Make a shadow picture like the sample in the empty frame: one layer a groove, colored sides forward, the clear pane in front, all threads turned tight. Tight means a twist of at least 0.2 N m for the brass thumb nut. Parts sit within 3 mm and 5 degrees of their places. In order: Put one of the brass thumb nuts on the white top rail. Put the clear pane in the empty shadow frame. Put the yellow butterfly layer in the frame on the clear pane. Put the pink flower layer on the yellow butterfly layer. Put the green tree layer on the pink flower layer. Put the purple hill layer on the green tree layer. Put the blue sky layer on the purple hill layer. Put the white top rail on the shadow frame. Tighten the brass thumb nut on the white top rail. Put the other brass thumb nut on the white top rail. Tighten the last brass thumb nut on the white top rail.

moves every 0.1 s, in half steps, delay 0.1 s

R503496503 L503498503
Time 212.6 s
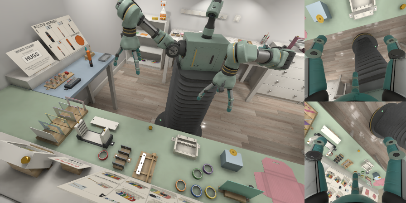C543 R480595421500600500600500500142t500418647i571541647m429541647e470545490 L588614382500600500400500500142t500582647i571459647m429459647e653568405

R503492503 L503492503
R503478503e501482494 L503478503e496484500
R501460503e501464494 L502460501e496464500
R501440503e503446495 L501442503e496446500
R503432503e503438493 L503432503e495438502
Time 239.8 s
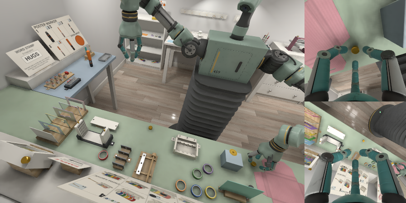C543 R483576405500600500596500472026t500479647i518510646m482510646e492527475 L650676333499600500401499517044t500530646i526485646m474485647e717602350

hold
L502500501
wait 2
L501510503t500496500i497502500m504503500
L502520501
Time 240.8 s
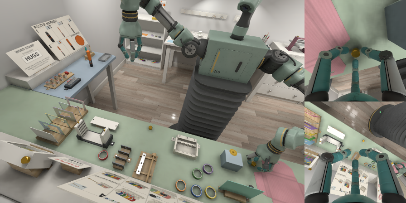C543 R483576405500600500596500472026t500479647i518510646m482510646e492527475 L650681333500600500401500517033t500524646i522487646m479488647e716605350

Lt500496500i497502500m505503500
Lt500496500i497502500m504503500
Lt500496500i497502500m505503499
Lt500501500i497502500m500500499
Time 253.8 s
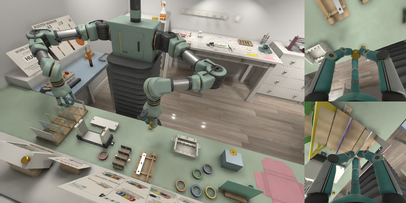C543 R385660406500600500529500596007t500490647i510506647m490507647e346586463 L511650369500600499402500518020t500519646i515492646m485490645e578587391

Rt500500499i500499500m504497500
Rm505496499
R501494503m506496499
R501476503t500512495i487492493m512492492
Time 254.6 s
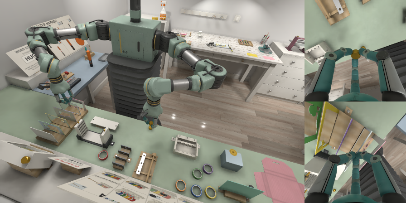C543 R385649406500600500529500596000t500493646i506505645m496505646e345581463 L511650369500600499402500518020t500519646i515492646m485490645e578587391

R501372503t500525483
R501386503
R501406503
R501438503
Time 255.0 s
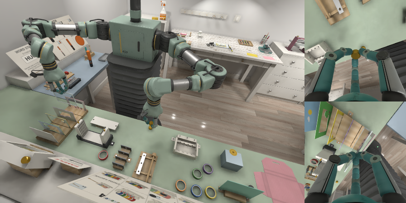C543 R385631406500600500529500596000t500493646i506505645m496505646e345571464 L511650369500600499402500518020t500519646i515492646m485490645e578587391

R501466503
hold
hold
hold
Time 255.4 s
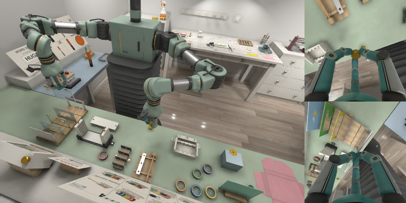C543 R385627406500600500529500596000t500493646i506505645m496505646e345569465 L511650369500600499402500518020t500519646i515492646m485490645e578587391

hold
R518496491
R536496475
R563496454
R585498440497500501500
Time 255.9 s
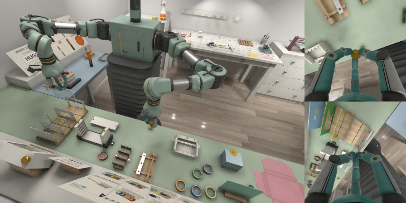C543 R389627403500600500529500596000t500493646i506505645m496505646e348569460 L511650369500600499402500518020t500519646i515492646m485490645e578587391

R601498430
R608496424
R611496421 Lt501490496i492505496m509508495
R613494422497502501500
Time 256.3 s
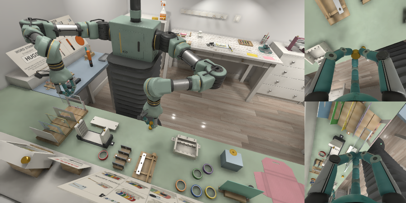C543 R405627390499600500529501596000t500493646i506505645m496505646e359568443 L511650369500600499402500518020t500519646i515492646m485490645e578587391

R613496422496502500500
R611496421
R605496425
R597498433
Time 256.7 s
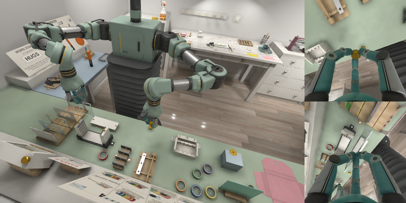C543 R423626377499600498530502596000t500493646i506505645m496505646e374568429 L511650369500600499402500518020t500519646i514492646m485491645e578587391

R576504449
R554512465
R528516482
R511516494
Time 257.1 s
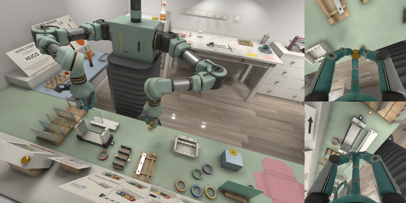C543 R434628370499600498530502595000t500493646i506505645m496505646e385569422 L511650369500600499402500518020t500519646i514492646m485491645e578587391

R502510501498502499500
hold
hold
hold
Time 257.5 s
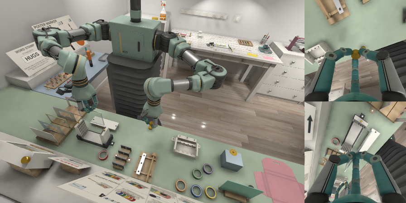C543 R434630370499600498530502595000t500493646i506505645m496505646e385570421 L511650369500600499402500518020t500519646i514492646m485491645e578587391

hold
hold
R497498503
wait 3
R497506505499498502500
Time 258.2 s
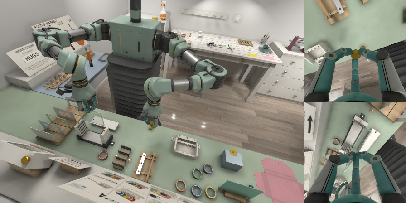C543 R434630370499600498530502595000t500493646i506505645m496505646e385570421 L511650369500600500402500518020t500519646i514492646m485491645e578587391

R497514505
R497522505
R498526504m528482473
R499532502
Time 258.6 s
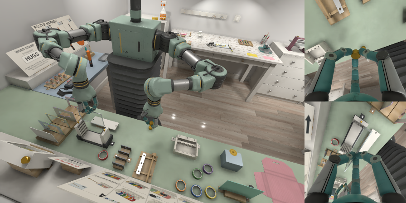C543 R434633370499600497530503595000t500493646i506505645m496505646e385572421 L511650369500600499402500518020t500519646i514492646m485491645e578587391

R499540502m527482474
R498556504
R498570504
R498582504500500500500
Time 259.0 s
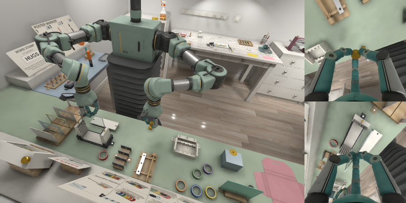C543 R434641370499600498530503595000t500493646i506505645m496505646e385577421 L511650369500600499402500518020t500519646i514492646m485491645e578587391

R499584502
R499576502
R498562504
R498542504
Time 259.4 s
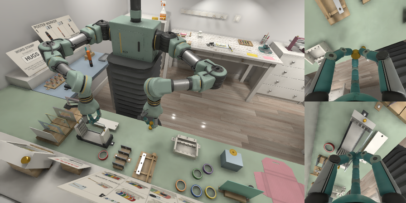C543 R434654370499600498530502595000t500493646i506505645m496505646e385586421 L511650369500600499402500518020t500519646i514492646m485491645e578587391

R498526504
hold
hold
hold
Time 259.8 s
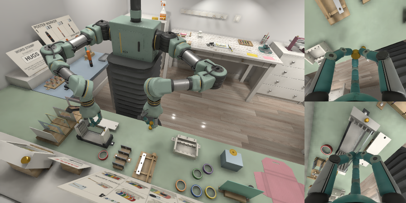C543 R434658370499600498530503595000t500493646i506505645m496505646e386588421 L511650369500600499402500518020t500519646i514492646m485491645e578587391

hold
Rt500513493i484490490m515490489
Rt500501500i499500500m501500500
Rt500499500i501501500m499501500
Rt500498499i502501499m498501499
Rt500497499i503501499m497501499
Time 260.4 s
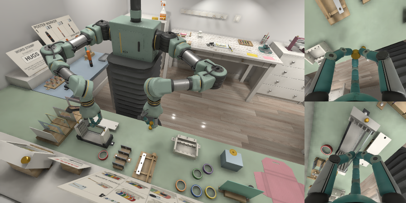C543 R434658370499600498530503595003t500491647i508507646m494507647e385588421 L511650369500600499402500518020t500519646i514492646m485491645e578587391

Rt500492500i507503500m492503500
Rt500488500i509504501m488504501
Rt500491500i508503501m488504500
Rt500495500m493502500
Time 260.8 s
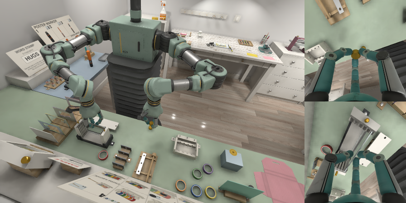C543 R434658370499600498530503595019t500482646i514509646m486509646e385588421 L511650369500600499402500518020t500519646i514492646m485491645e578587391

Rm498501500
R500488504
R500468504i501500500
R489448506
